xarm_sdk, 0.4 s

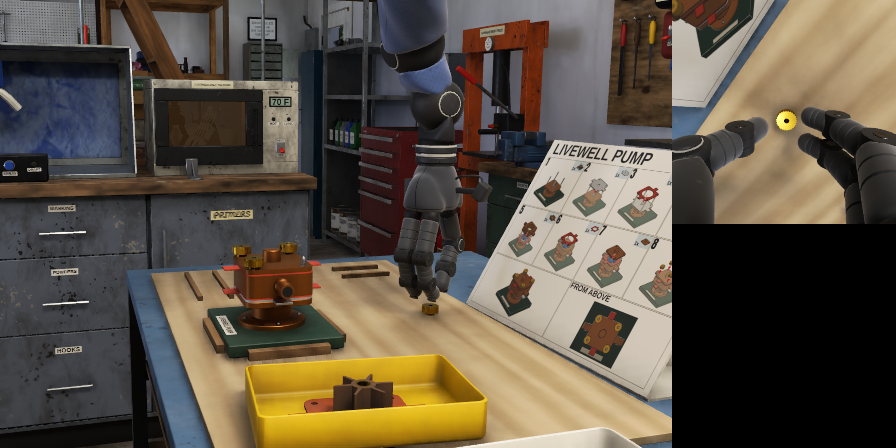R 822 6 58, 0 -1 -100, -90 -43 0, 31, tips 0 -28 176, 15 27 178, -15 26 178. Base. Camera 152 -927 331, 47 87 -16, 88 -47 1
arm.set_servo_cartesian([822.2, 6.4, 58.4, -179.9, -0.4, -64.8])
arm.set_gripper_position(176)
arm.move_thumb(0.0, -27.6, 176.1)
arm.move_index(15.2, 26.6, 178.1)
arm.move_middle(-15.2, 26.2, 178.2)
base.move(0.0, 0.0, 0.0)

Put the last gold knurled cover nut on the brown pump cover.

arm.set_servo_cartesian([821.9, 7.2, 33.2, -180.0, -0.3, -64.8])
arm.move_thumb(0.0, -27.5, 176.1)
arm.move_index(15.2, 26.7, 178.0)
arm.move_middle(-15.2, 27.0, 178.1)
